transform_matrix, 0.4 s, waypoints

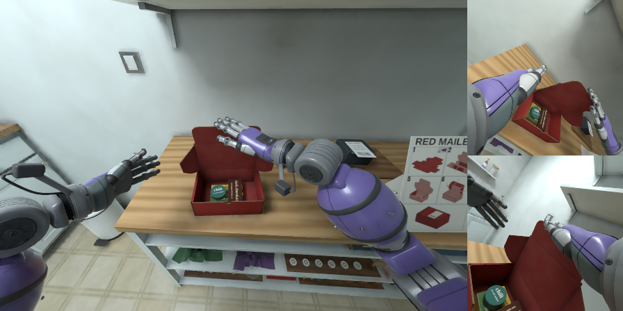R 510 -27 216, 45 43 -78, 56 54 62, 31, tips 55 104 75, 27 146 94, 4 154 101, -18 146 96. L 434 158 227, 26 -95 -18, -89 -31 33, 30, tips 55 -104 75, 27 -143 97, 4 -153 102, -17 -142 101. Base. Head -3 39. Camera 157 -4 501, 78 -4 -63, -5 -100 0
right matrix: -0.691 0.563 0.453 0.510 0.723 0.541 0.429 -0.027 -0.004 0.624 -0.781 0.216; gripper: 0.031; thumb: 0.055 0.104 0.075; index: 0.027 0.146 0.094; middle: 0.004 0.154 0.101; ring: -0.018 0.146 0.096
left matrix: 0.369 -0.892 0.261 0.434 -0.073 -0.308 -0.949 0.158 0.927 0.331 -0.179 0.227; gripper: 0.030; thumb: 0.055 -0.104 0.075; index: 0.027 -0.143 0.097; middle: 0.004 -0.153 0.102; ring: -0.017 -0.142 0.101
base: 0.000 0.000 0.000
head: -0.050 0.682

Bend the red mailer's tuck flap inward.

right matrix: -0.691 0.571 0.443 0.474 0.722 0.546 0.425 -0.026 0.001 0.614 -0.790 0.188; gripper: 0.029; index: 0.027 0.142 0.098; middle: 0.004 0.153 0.101; ring: -0.018 0.145 0.097
left matrix: 0.369 -0.892 0.261 0.434 -0.074 -0.308 -0.948 0.158 0.926 0.331 -0.179 0.227; index: 0.027 -0.144 0.097; middle: 0.004 -0.154 0.102; ring: -0.017 -0.143 0.099
head: -0.048 0.682
